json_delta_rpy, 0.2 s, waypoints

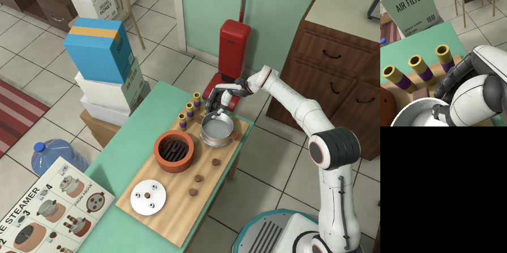R 690 -260 84, 11 73 -68, 88 -39 -27, 10, tips 22 50 176, 30 80 178, 6 83 178, -17 81 173, -39 81 155. Camera 356 289 1090, 32 -38 -87, -82 -57 -5

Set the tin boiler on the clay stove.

{"arm": {"position": {"x": 0.2, "y": -0.1, "z": -0.1}, "rotation": {"roll": -0.1, "pitch": -0.2, "yaw": 0.1}, "grip": 0.00, "thumb": {"thumb_x": -0.4, "thumb_y": 6.5, "thumb_z": 0.0}, "index": {"index_x": 0.0, "index_y": -6.1, "index_z": 0.0}, "middle": {"middle_x": 0.0, "middle_y": -5.0, "middle_z": 0.0}, "ring": {"ring_x": 0.0, "ring_y": -6.1, "ring_z": 0.0}, "little": {"little_x": 0.1, "little_y": -3.6, "little_z": 0.0}}}
